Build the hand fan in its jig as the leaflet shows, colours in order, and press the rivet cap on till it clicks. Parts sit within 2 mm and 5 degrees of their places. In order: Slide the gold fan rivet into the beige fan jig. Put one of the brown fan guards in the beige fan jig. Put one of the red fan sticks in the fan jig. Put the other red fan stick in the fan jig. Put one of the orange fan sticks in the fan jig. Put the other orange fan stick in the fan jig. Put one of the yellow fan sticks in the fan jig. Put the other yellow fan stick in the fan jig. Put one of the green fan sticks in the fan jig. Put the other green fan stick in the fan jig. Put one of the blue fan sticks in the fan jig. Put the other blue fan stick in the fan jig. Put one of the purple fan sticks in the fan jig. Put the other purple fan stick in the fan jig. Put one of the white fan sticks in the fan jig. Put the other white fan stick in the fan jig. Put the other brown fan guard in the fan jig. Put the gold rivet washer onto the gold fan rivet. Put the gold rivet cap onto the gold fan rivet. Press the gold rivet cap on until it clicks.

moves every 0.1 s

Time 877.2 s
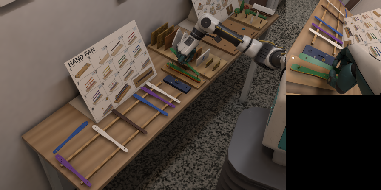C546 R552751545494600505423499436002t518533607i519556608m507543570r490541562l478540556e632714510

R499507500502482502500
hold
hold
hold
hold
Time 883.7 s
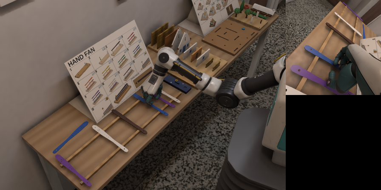C546 R513768497503600500434502425010t517530607i517565608m506543574r490540566l479539559e589730474

R490502485502498503500
R496500492
R499499497500499501500
hold
hold
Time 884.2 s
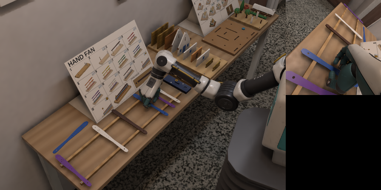C546 R511769495501600501436501423010t517530607i517565608m506543574r490540566l479539559e588731471

R500503499
R501507498
R501505498
hold
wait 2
Rt501505500i501495500
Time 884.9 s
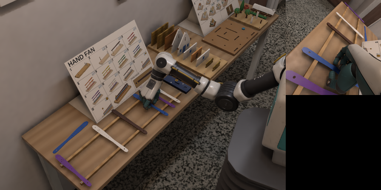C546 R511771494501600501436501423010t517530607i517565608m506543574r490540566l479539559e588731470

hold
Rt500504500i500495500
Ri501495500
Ri500495500
Rt500497500i501494500
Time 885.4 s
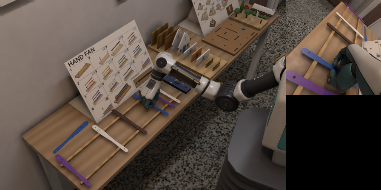C546 R511771494501600501436501423002t517534607i519558609m506543574r490540566l479539559e588731470

Rt500499499i500498499r500500499
Ri500500498m500500498r500500498l500500498
Rt500504498i500499498r500500497
Ri500498499m500500497l500500498
hold
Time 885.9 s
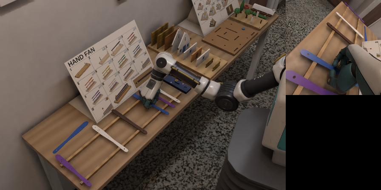C546 R511771494501600501436501423002t517533606i518557608m506543572r490540563l479539558e588731470

hold
R501496499
R501492498
R503487500
R506484503500501501500
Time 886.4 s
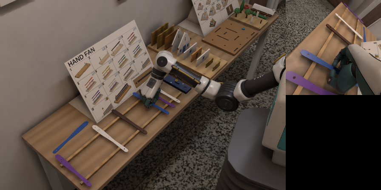C546 R511768494501600501436501423002t517534606i518557608m506543570r490540563l479539557e588731471

R513483512t500502499m500500499r500501499l500500499
R521485522501500501500
R527486532501500501500
R530486537501500502500
R532485539
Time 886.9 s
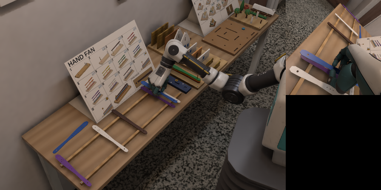C546 R522761508498600502435501424002t517534606i518557608m506543570r490541562l478540556e598731483

R532485539500501502500
R532485540501501502500
R532486539
R532487539501500501500
R533489539501501502500
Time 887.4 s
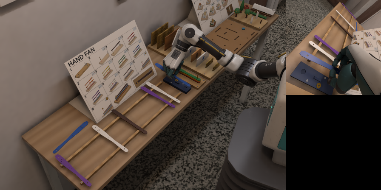C546 R539755529496600504435500424002t517534606i518557608m506543570r490541562l478539556e615723501

R531492536501501502500
R527496531501500502500
R520498524
R514499516501500502500
R508498509
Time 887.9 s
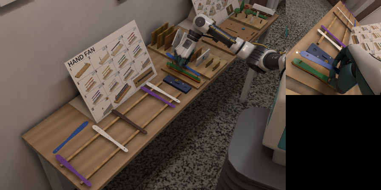C546 R551753544492600505434498425002t517534606i518557608m506543570r490541562l478539556e626715509

R505498503
hold
hold
hold
R501503500499502496500
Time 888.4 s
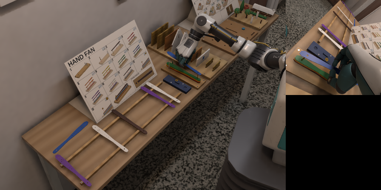C546 R552753545492600505434499425002t517534606i518557608m506543570r490541562l478539556e627714510

R501508501497503493500
R501510500497502493500
R501510500498501495500
R501507499499501497500
R502505498
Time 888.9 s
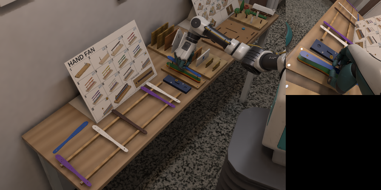C546 R553759546502600501432502427002t517534606i518557608m506543570r490541562l478539556e620716508

R501502498
R501501498
R499500499
R499500500
R499500500499500499500
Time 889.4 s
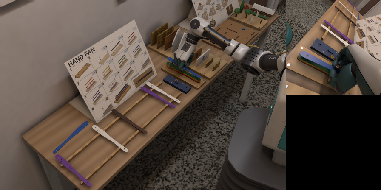C546 R552760546502600501432502427002t517534606i518557608m506543570r490541562l478539556e619716508

R501501499499500498500
R501501498
hold
hold
hold
R500503499498500498500
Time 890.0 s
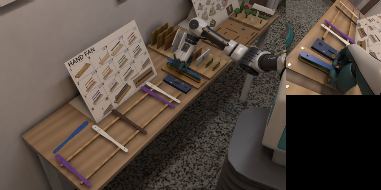C546 R553761546503600500432502427002t517534606i518557608m506543570r490541562l478539556e618716507

R501508500496500497500
R500509499496500497500
R500506499497500497500
R501503498
hold
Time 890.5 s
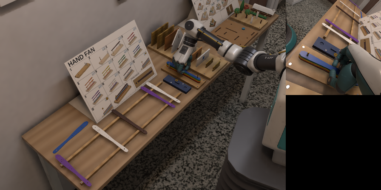C546 R553766546508599494432501427002t517534606i518557608m506543570r490541562l478539556e612715507

R501498499
hold
hold
R501497498t500501499
R501496498t500501500i500499500
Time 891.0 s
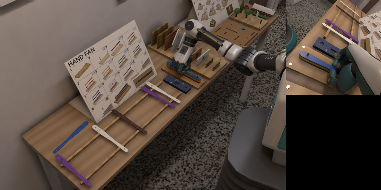C546 R553765546508599494432501427002t517534606i518557608m506543570r490541562l478539556e612715507

Rt500499500i500501500
R500496499t500496501i500503500
R500495499t500494501i499506500
R500493499t500496500i499508499m500500502r500500502l500500502
R501491499
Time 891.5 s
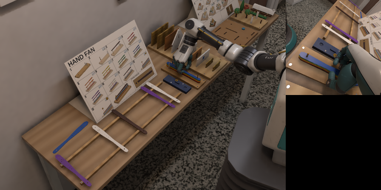C546 R553764546508599494432501427010t517528607i518564608m506543570r490541563l478539557e612715507

R501489498500502500500i500503500m500500502
R501486499500512500500m500500502r500500502l501500501
R501483499501523501500m500500503l501500501
R502476499501529502500
R501468498501530502500l500500501
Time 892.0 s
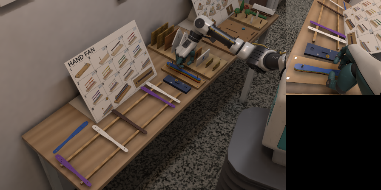C546 R553755546505600493412501453011t517528607i518566608m506543574r490541565l479539559e626716509

R499459499501530501500
R498453499501531501500
R498450498501531501500
R499452498501530501500
R499460498501530501500
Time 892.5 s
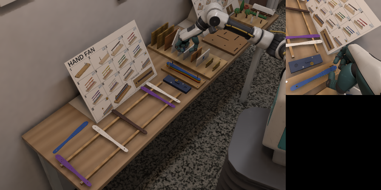C546 R552732546500600495400500506011t517528607i518566608m506543574r490541566l479539559e645704515

R499470498501528501500
R499484498500518501500
hold
R500498499
hold
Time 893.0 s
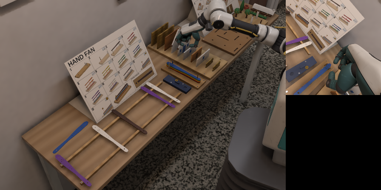C546 R552726546498600495404499527011t517528607i518566608m506543574r490541566l479539559e650699517

hold
hold
hold
R499499499
hold
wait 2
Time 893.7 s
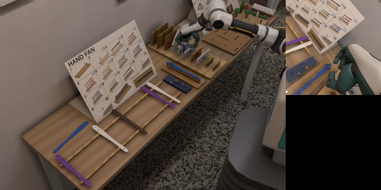C546 R552726546498600495404499527011t517528607i518566608m506543574r490541566l479539559e649699516

B501500502
B505502511
B511505523
B517509536
B522511547
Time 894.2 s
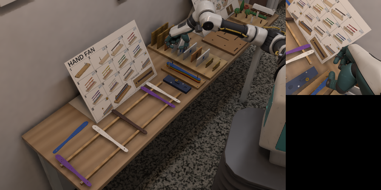C546 R535726540498600495402499519011t517528607i518566608m506543574r490541566l479539559e637699518

B526514557
R498499499 B530516565
B533518572
B534518575
B535519579
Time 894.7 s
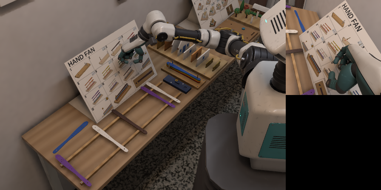C546 R483726513500600495400499493011t517528607i518566608m506543574r490541566l479539559e590700518

B535519579
B534519577
B532517572
B530516565
B527514558
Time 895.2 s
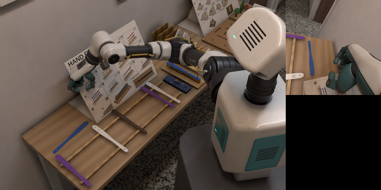C546 R438726470501600495406500467011t517528607i518566608m506543574r490541566l479539559e539699504

B522512549
B517508538
B512506527
B506503513
hold
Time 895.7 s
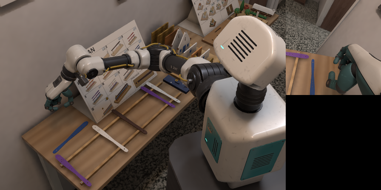C546 R424726451502600495410500457011t517528607i518566608m506543574r490541566l479539559e518699493

hold
hold
hold
hold
hold
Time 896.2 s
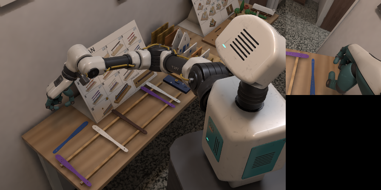C546 R424726451502600495409499458011t517528607i518566608m506543574r490541566l479539559e518700492

hold
hold
R501505499500510501500
R501514499501520501500
R502525498501525501500
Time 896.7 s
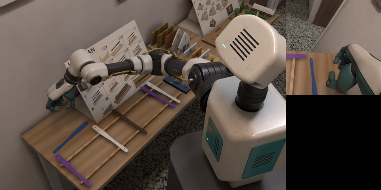C546 R424730451500600495403499475011t517528607i518566608m506543574r490541566l479539559e519703491

R502532499501526500500
R501542499502526500500
R501550499502525500500
R502555499502525500500
R502553500502525500500
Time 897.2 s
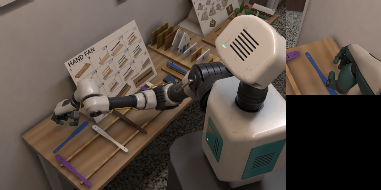C546 R425755452498600497402499520011t517528607i518566608m506543574r490541566l479539560e524730468

R502547499502526501500
R502538499502525500500
R501528499502525500500
R501519499502524500500
R501508499502515500500
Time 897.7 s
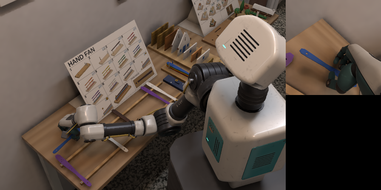C546 R425771451498600501420498560011t517528607i518566608m506543574r490541566l479539560e525741446

R501502499
hold
hold
R500502500500500500500
R500506500
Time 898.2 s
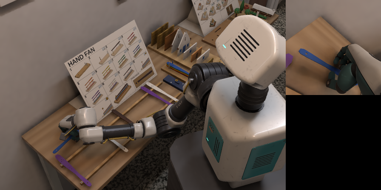C546 R425773452498600502421497562011t517528607i518566608m506543574r490541566l479539560e524741444

R500505500
R501502500
hold
hold
Rt500505500i500495500
hold
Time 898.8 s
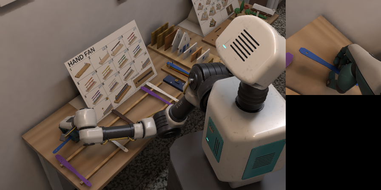C546 R425774452498600502421497562008t517530607i518564608m506543574r490541566l479539560e524741444

Ri500495500
Ri501495500
Rt500501500i501495500
Rt500501500i501495500
Rt500498499i500499499
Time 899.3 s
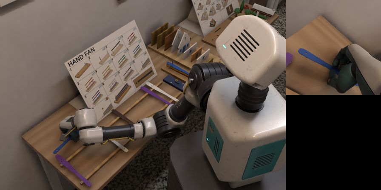C546 R425774452498600502421497562003t517533607i519558609m506543574r490541566l479539560e524741444

Rt500500499i500498499m500500498r500500499l500500499
Rm500500497r500500497l500500497
Rt500503499i500498499m500500497
Rm500500497r500500497
Rl500501498
R501496499m500501498
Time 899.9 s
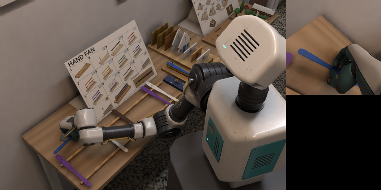C546 R425774452498600502421497562003t517533606i518558608m506543570r491541562l478540556e525741444

R501493499
R500487500
R500482500
R502482496500493500500
R506485491501481499500
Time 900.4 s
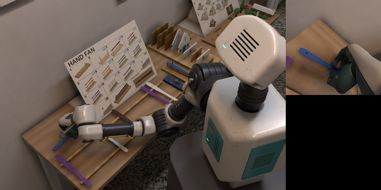C546 R425768451498600501419497559003t517533606i518558608m506544569r491541562l478540555e524741445

R511486485501471499500
R516484478501467500500
R521481471501467500500
R525477463501467500500
R528479458501468500500
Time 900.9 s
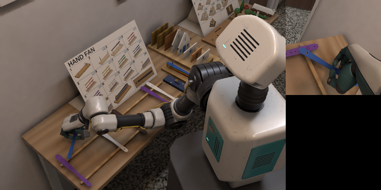C546 R433760439497600503400497507003t517533606i518558608m506544569r491541562l478540555e532740453

R531485455501468499500
R529491458501467499500
R523496466501467500500
R514498478500475500500
R506499491500488499500
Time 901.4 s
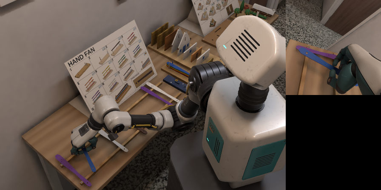C546 R445756422495600504410498456003t517533606i518558608m506544569r491541562l478540555e537742452

R502499497
R500499499499499500500
hold
hold
R501499499
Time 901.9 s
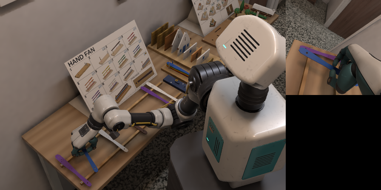C546 R446756421496600503413498450003t517533606i518558608m506544569r491541562l478540555e537741454

B500500498
B498499490
B496497479
B494495467
B492493457
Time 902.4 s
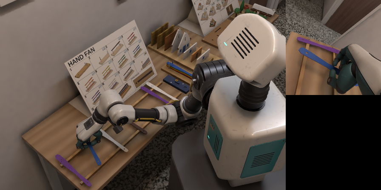C546 R450756431496600503410498457003t517533606i518558608m506544569r491541562l478540555e542741457

B489492448
R501498499 B488491439
B487491432
B486490427
B484490423
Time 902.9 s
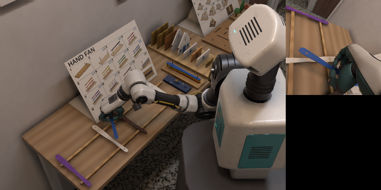C546 R471756464497600504402498479003t517533606i518558608m506544569r491541562l478540555e565741467

B484489419
B484489419
B484489420
B485490423
B486490427
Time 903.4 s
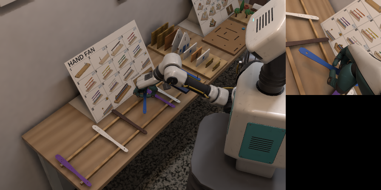C546 R507756496498600505400498509003t517533606i518558608m506544569r491541562l478540555e597741471

B487491432
B488492440
B490493447
B492494457
B494495466
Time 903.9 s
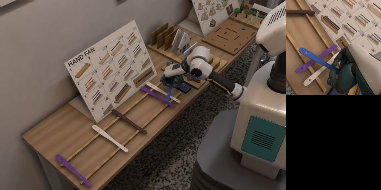C546 R535756511499600505404497529003t517533606i518558608m506544569r491541562l478540555e620741469

B495497478
B498498489
hold
hold
hold
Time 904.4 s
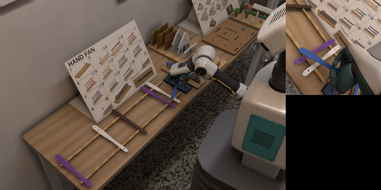C546 R539756513499600505405498531003t517533606i518558608m506544569r491541562l478540555e625741468

hold
hold
R503498506501487500500
R505497514501474499500
R509497524501468499500
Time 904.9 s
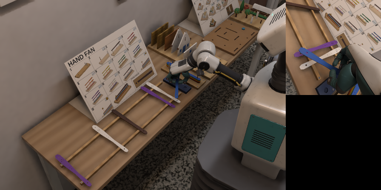C546 R541756517499600506400499508003t517533606i518558608m506544569r491541562l478540555e631736477

R512496532501467500500
R516494541501468500500
R518492548501468501500
R517492545501468501500
R514493537502468501500
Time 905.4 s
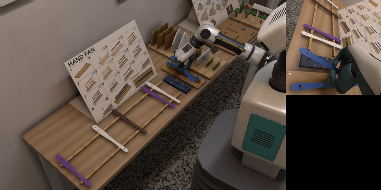C546 R549754539495600506412499452003t517533606i518558608m506544569r491541562l478540555e635714501

R510495526502468501500
R506497517501470501500
R503497508501480501500
R501498501501492500500
hold
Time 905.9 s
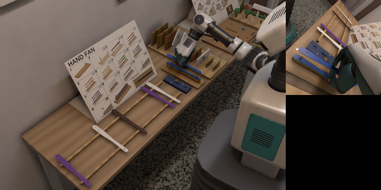C546 R551753546491599506434498425003t517533606i518558608m506544569r491541562l478540555e620714505

hold
R502504500501501501500
R502510501502502502500
R502511500502502502500
R502508499502501502500
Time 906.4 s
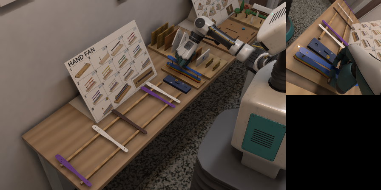C546 R552757547489599508432498426003t517533606i518558608m506544569r491541562l478540555e622715504

R501506499
R501504499
R500502498
R500501499
hold
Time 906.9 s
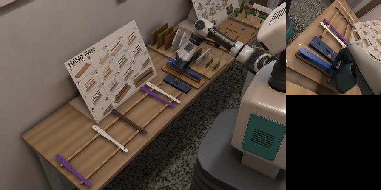C546 R552760547488599509432499426003t517533606i518558608m506544569r491541562l478540555e623716503

R499499500
R499501499499500499500
R500502498499500498500
R500501498499500498500
hold
